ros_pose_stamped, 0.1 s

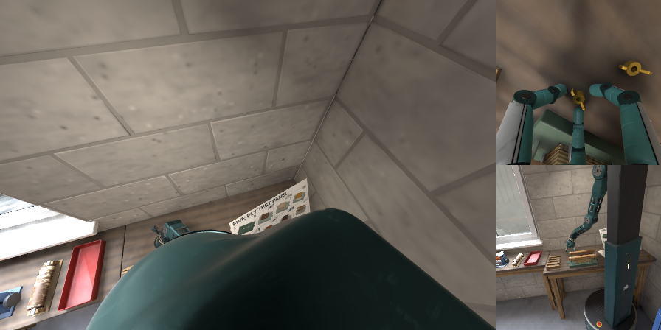R 429 150 16, 0 0 -100, -29 -96 0, 43, tips 0 -30 152, 26 15 152, -26 15 152. Base. Camera 83 -47 968, 41 -37 -83, -66 -75 0
pose: {position: {x: 0.4293, y: 0.1497, z: 0.0155}, orientation: {x: -0.989, y: 0.149, z: 0.000, w: 0.002}}
gripper: {position: 0.0431}
thumb: {thumb_x: 0.0000, thumb_y: -0.0301, thumb_z: 0.1522}
index: {index_x: 0.0257, index_y: 0.0148, index_z: 0.1524}
middle: {middle_x: -0.0258, middle_y: 0.0149, middle_z: 0.1523}
base: {forward: 0.0000, left: 0.0000, turn_left: 0.000}

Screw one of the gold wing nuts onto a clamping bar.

pose: {position: {x: 0.4295, y: 0.1498, z: 0.0156}, orientation: {x: -0.989, y: 0.149, z: 0.000, w: 0.002}}
gripper: {position: 0.0372}
thumb: {thumb_x: 0.0000, thumb_y: -0.0251, thumb_z: 0.1522}
index: {index_x: 0.0212, index_y: 0.0123, index_z: 0.1524}
middle: {middle_x: -0.0213, middle_y: 0.0124, middle_z: 0.1523}
